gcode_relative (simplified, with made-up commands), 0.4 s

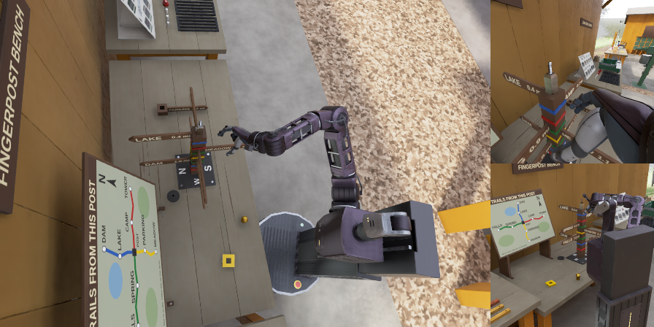R 581 -223 414, 52 30 -80, 49 -87 0, 67, tips 12 -1 104, 20 79 105, 6 79 106, -8 34 55, -18 32 50. Base. Camera 620 214 1303, -13 -39 -91, -97 -16 20

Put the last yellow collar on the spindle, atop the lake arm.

G91 G1 X-30.5 Y62.3 Z-59.5 A-2.0 B4.0 C12.0 S66.6
